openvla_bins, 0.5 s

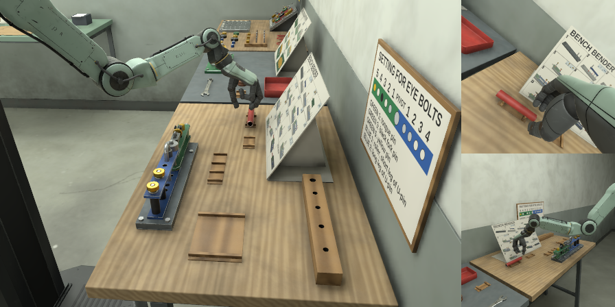R 49 -180 1368, 0 87 50, 100 4 -7, 35, tips 19 29 149, 31 83 150, 8 84 150, -14 48 79. Base. Camera 626, -1 -86 -50

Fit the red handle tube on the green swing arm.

146 132 158 128 128 128 78 128 128 128 128 128 128 128 128 128 128 128 128 128 128 128
